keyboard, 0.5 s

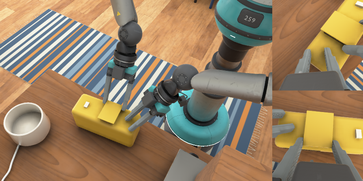R -45 637 393, -20 85 -50, -93 0 37, 56. L 7 642 326, -61 77 -20, -31 0 95, 26. Camera 767, 3 82 57, 100 -4 0

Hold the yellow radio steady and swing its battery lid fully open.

R> r1 s1 x10
